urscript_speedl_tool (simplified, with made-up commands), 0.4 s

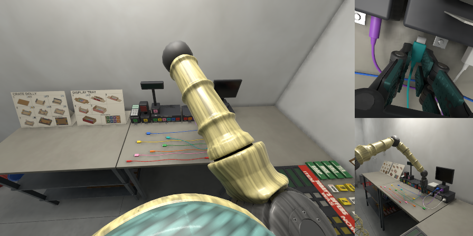R 218 713 757, 0 100 5, 100 0 5, 17. Base. Head -27 42. Camera 763, 0 67 74, 100 0 0

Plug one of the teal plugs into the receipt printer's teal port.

speedl(in_tool([0.029, 0.001, 0.002, 0.00, 0.00, 0.00]), a=5)
rq_move(254)
set_base([0.000, 0.000, 0.000])
set_head([0.00, 0.00])
